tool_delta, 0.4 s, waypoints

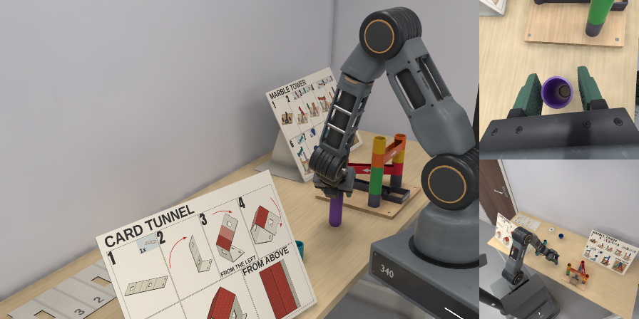R 256 658 1419, 26 67 70, 94 0 -35, 50. Base. Camera 765, 0 38 93, 100 0 0

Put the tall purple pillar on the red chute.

R499500502500500500460
